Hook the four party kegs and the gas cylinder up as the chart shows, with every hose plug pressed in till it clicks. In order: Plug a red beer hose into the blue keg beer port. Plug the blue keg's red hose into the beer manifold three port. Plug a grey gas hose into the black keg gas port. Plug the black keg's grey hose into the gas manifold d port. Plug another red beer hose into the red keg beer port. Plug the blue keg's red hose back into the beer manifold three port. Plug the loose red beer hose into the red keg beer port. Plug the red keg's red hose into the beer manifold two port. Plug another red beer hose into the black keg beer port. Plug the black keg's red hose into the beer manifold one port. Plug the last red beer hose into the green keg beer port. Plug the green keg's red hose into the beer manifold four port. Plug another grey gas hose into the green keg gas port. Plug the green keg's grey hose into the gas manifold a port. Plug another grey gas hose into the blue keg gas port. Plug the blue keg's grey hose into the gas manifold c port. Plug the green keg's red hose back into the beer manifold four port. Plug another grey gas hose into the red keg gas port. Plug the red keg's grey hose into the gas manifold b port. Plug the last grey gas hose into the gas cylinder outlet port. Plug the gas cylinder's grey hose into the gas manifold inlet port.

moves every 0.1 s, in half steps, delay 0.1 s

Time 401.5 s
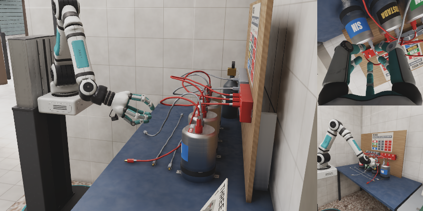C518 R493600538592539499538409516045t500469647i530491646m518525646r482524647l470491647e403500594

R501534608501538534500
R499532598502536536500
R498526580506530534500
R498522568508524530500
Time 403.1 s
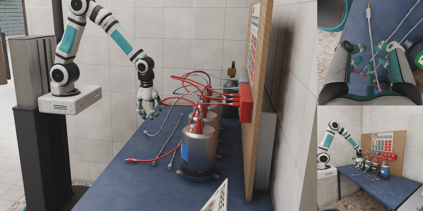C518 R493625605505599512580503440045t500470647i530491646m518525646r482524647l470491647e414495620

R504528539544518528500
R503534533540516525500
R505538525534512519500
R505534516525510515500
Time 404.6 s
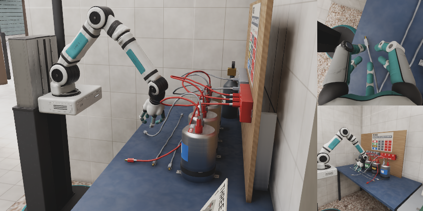C518 R494636617486584552562548439045t500470647i530491646m518525646r482524647l470491647e437510609

hold
hold
R503504477495508507500
R509514453490518515500
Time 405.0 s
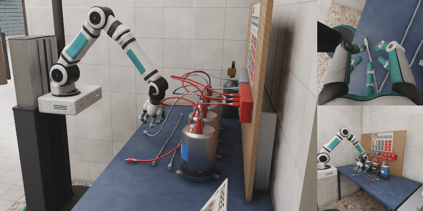C518 R494637616485585551562548438045t500470647i530491646m518525646r482524647l470491647e437510609

R512526442491524519500
R513536446489526520500
R508544465490524518500
R500548488492518514500t500502500i499500500m499500500r502498500l502501500
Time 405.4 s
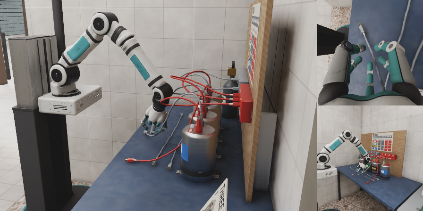C518 R497643604482586548542551425045t500470647i530491646m518525646r482524647l470491647e442516604

R497546499495510507500t500506500i495501500m497497500r504495500l506502500
R500538500t500509500i492502500m495494500r505493500l509503500
R498520501t500511499i490503500m494491500r506491499l511503499
Rt500506500i489504500m493491501r504495500l511503500
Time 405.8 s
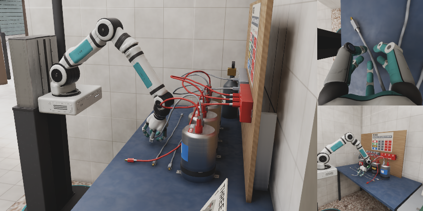C518 R497653604480586547534551421033t500476647i525492647m515521646r486520647l476493647e447522602

Rt500505500i495502500m496494500r504495500l506502500
Rt500504500i495502500m497496500r503496500l504501500
Rt500502499i497501498m498497498r502497498l503501498
Rt500505497i492503496m495493496r504494496l508503496
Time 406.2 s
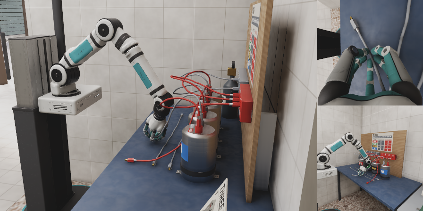C518 R497653604480586547534551421018t500483647i517495647m510514647r490514647l484495647e447523602

Rt500500499i499500500m500499500r500499500l501500500
Rt500503499i496501498m497497498r503497498l504501498
Rt500505498i493502497m495494496r506494496l507502496
Rt500508496i489504493m492490493r508490493l511504493
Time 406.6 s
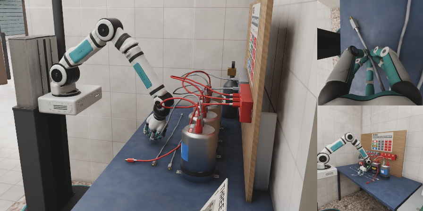C518 R497653604480586547534551421012t500486645i513496645m509511645r491511645l488496645e447523602

R491496501i491503495
R479494503501498502500
R452488509504496502500l507503496
R428480516505496501500
